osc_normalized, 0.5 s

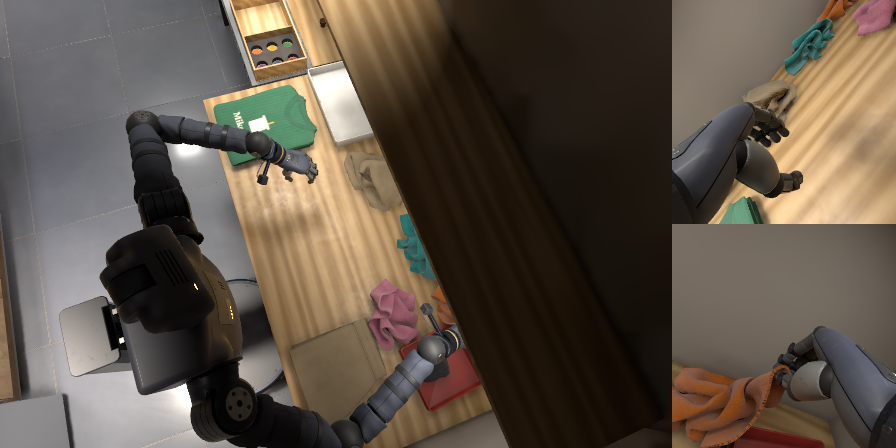R 748 -285 951, 46 8 -88, 88 -13 45, 0, tips 17 48 122, 22 59 127, 3 53 125, -12 49 122, -28 55 108. L 442 338 923, 8 -4 -100, -90 42 -9, 50, tips 15 -14 124, 21 -79 125, 4 -79 125, -13 -79 122, -28 -81 110. Base. Camera 258 -191 2136, 18 27 -95, 92 -38 7

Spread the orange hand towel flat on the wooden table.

[-0.043, 0.331, 0.408, -0.116, -0.132, 0.117, 1.00, 0.000, 0.000, 0.000, 0.000, 0.000, 0.000, 0.000, 0.000, 0.000, 0.000, 0.000, 0.000, 0.000, 0.000, 0.000, 0.000, 0.000, 0.000, 0.000, 0.000, 0.000, -0.04, 0.000, 0.000, 0.000, 0.000, 0.000, 0.000, 0.000, 0.000, 0.000, 0.000, 0.000, 0.000, 0.000, 0.000, 0.000, 0.000, 0.000, 0.000]
